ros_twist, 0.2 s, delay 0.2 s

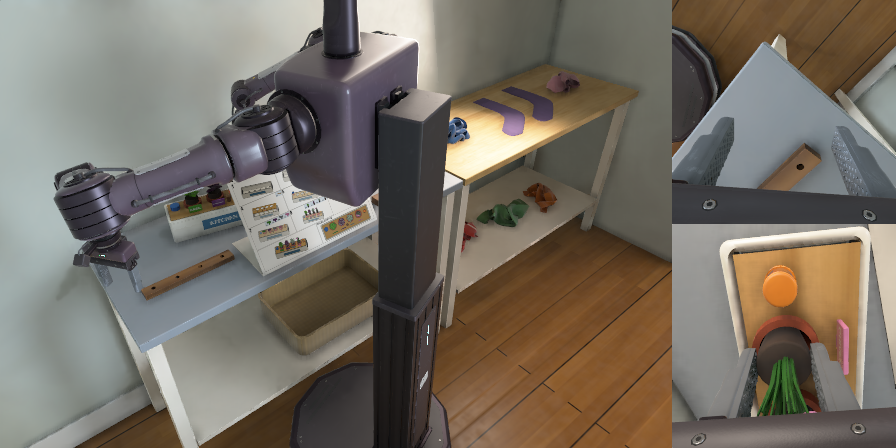R 543 -216 114, -2 -1 -100, -83 55 1, 39. L 463 369 157, 0 0 -100, 96 28 0, 75. Base. Camera -492 840 985, 46 -66 -59, -84 -55 -4

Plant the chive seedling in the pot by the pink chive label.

right_twist: {linear: {x: 0.000, y: 0.000, z: -0.003}, angular: {x: 0.00, y: 0.00, z: 0.00}}
right_gripper: {position: 0.036}
left_twist: {linear: {x: 0.000, y: 0.000, z: 0.000}, angular: {x: 0.00, y: 0.00, z: 0.00}}
left_gripper: {position: 0.075}
cmd_vel: {linear: {x: 0.000, y: 0.000}, angular: {z: 0.00}}
